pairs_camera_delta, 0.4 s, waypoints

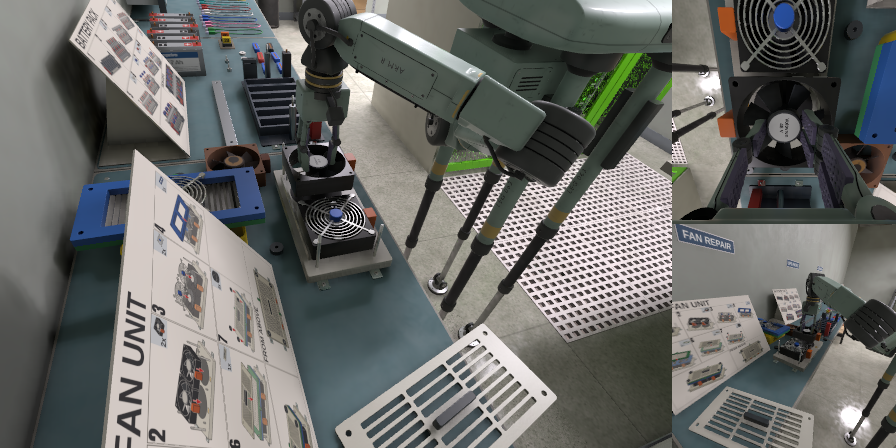R -36 -135 708, -10 71 70, -94 16 -29, 44. Base. Camera 513, 9 -71 -70

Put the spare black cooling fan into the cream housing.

position x=+0 y=+6 z=+5 rotation rx=-0.1 ry=-0.2 rz=-0.3 grip=-9 | base forward=-1 left=+0 turn_left=+0.0
